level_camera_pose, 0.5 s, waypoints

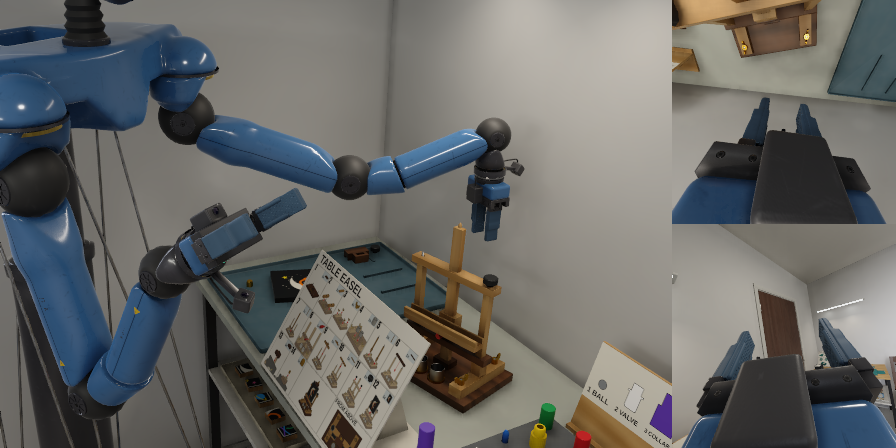R -69 332 791, 70 -59 -41, -51 0 -86, 94. L 356 633 1449, 3 100 0, -40 1 92, 40. Base. Camera 943, 1 40 92, 100 -3 0
R483583448570441459449500414094 L589658612503600500460501592040 B500500500

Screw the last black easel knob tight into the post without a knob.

B480516500
